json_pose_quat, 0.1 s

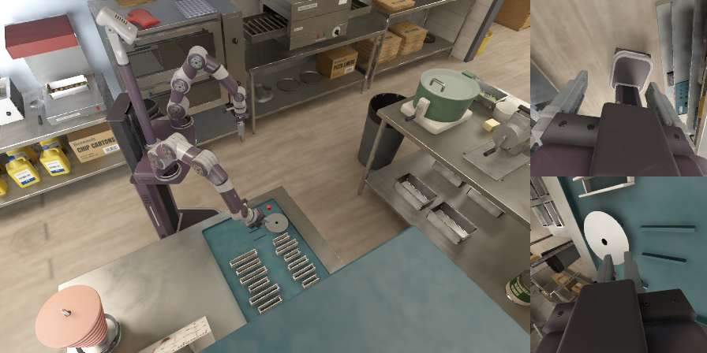R 532 -353 67, 49 31 -82, -71 -41 -58, 18. L 397 187 229, 0 0 -100, 0 -100 0, 94. Base. Camera 546 -1235 1398, -1 67 -75, 100 1 0
{"right": {"position": [0.532, -0.353, 0.067], "rotation": [0.267, -0.827, 0.474, -0.141], "gripper": 0.018}, "left": {"position": [0.397, 0.187, 0.229], "rotation": [0.000, -1.000, 0.000, 0.001], "gripper": 0.094}, "base": [0.000, 0.000, 0.000]}

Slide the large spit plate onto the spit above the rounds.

{"right": {"position": [0.538, -0.356, 0.048], "rotation": [0.260, -0.827, 0.478, -0.140]}, "left": {"position": [0.397, 0.186, 0.229]}}
